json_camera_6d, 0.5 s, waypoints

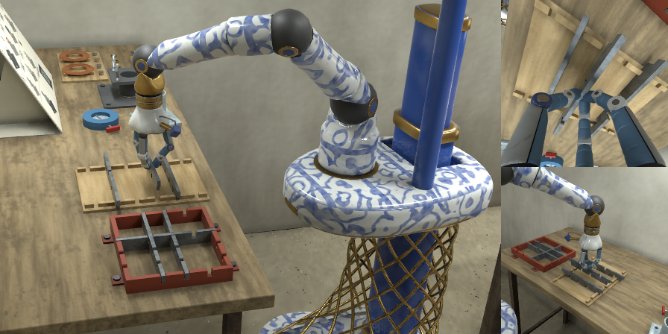R -236 -9 1853, -6 88 47, -96 8 -28, 2, tips 0 -15 145, 4 3 145, -5 3 144. Base. Camera 1780, 5 -88 -46
{"arm": {"position": [-0.236, -0.009, 1.853], "rotation": [0.285, 0.465, -0.838, -0.956, 0.081, -0.280], "gripper": 0.002, "thumb": [0.000, -0.015, 0.145], "index": [0.004, 0.003, 0.145], "middle": [-0.005, 0.003, 0.144]}, "base": [0.000, 0.000, 0.000]}

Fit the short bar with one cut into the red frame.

{"arm": {"position": [-0.218, -0.010, 1.771], "rotation": [-0.047, 0.466, -0.883, -0.997, -0.074, 0.014], "gripper": 0.030, "thumb": [0.000, 0.011, 0.128], "index": [-0.026, -0.015, 0.115], "middle": [0.024, -0.014, 0.116]}, "base": [0.000, 0.000, 0.000]}
